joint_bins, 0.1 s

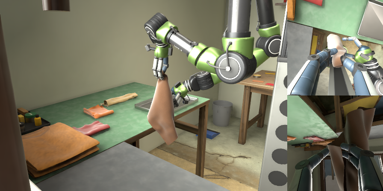R joints -33 -23 92 -87 -15 -17, 396 19 127, 42 77 -49, -88 48 0, 29, tips 0 -24 145, 12 22 146, -12 23 147. L joints -13 -10 127 42 -99 109, 388 70 283, 13 -6 -99, -9 -99 5, 0, tips 0 7 145, 12 -2 146, -12 -3 146. Torso joints 775. Base. Camera -74 1053 534, 46 -83 -30, -87 -48 -1

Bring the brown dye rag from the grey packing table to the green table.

127 128 128 129 126 128 60 128 128 128 128 128 128 128 128 128 128 128 128 128 128 128 0 128 128 128 128 128 128 128 128 128 128 128 128 128
